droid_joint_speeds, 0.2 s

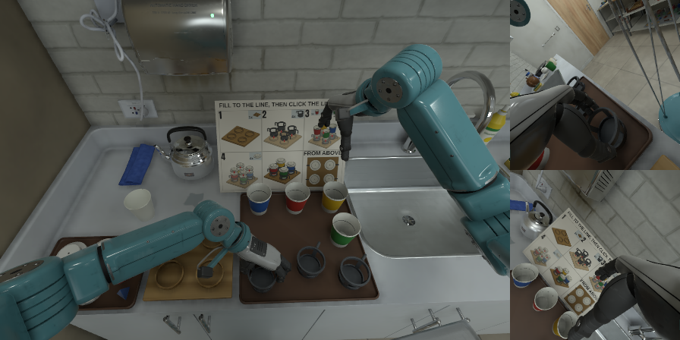R joints 38 38 -19 114 36 -98 29, 491 -284 310, 0 0 -100, 100 0 0, 96, tips 15 -12 123, 21 106 124, 4 106 125. L joints 49 8 -84 76 79 -54 -53, 320 -84 57, 0 0 -100, 34 94 0, 69, tips 15 -4 124, 24 -87 125, 6 -87 125. Torso joints 519. Base. Head -12 47. Camera 97 -17 676, 67 -14 -73, -21 -98 0

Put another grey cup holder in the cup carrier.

[0.00, 0.00, 0.00, 0.00, 0.00, 0.00, 0.00, 0.00, 0.000, 0.000, 0.000, 0.000, 0.000, 0.000, 0.000, 0.000, 0.000, 0.00, 0.00, 0.00, -0.01, 0.00, 0.00, 0.00, 0.43, 0.000, 0.012, 0.002, -0.002, -0.001, 0.000, 0.000, 0.000, 0.000, 0.000, 0.000, 0.000, 0.00, 0.00, 0.00]
